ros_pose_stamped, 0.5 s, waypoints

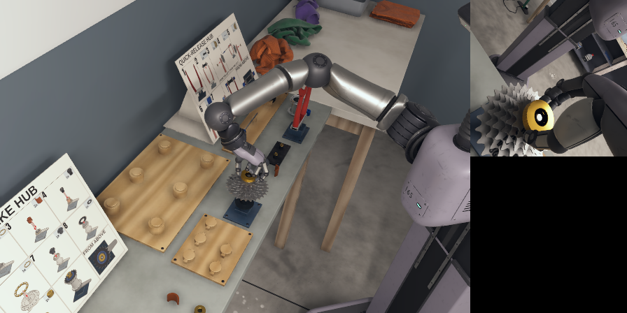R 459 -227 967, 1 0 -100, -88 47 -1, 36, tips 12 13 104, 20 61 105, 5 61 105, -8 37 46. Base. Camera 821 613 1816, -26 -71 -66, -96 27 10
pose: {position: {x: 0.4592, y: -0.2273, z: 0.9666}, orientation: {x: -0.515, y: 0.857, z: -0.002, w: 0.002}}
gripper: {position: 0.0356}
thumb: {thumb_x: 0.0120, thumb_y: 0.0128, thumb_z: 0.1044}
index: {index_x: 0.0198, index_y: 0.0610, index_z: 0.1050}
middle: {middle_x: 0.0054, middle_y: 0.0609, middle_z: 0.1051}
ring: {ring_x: -0.0084, ring_y: 0.0366, ring_z: 0.0464}
base: {forward: 0.0000, left: 0.0000, turn_left: 0.000}

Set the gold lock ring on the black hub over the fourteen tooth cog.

pose: {position: {x: 0.4596, y: -0.2286, z: 0.9666}, orientation: {x: 0.061, y: 0.998, z: -0.004, w: -0.002}}
gripper: {position: 0.0203}
thumb: {thumb_x: 0.0153, thumb_y: 0.0315, thumb_z: 0.1013}
index: {index_x: 0.0188, index_y: 0.0535, index_z: 0.1040}
middle: {middle_x: 0.0044, middle_y: 0.0503, middle_z: 0.1021}
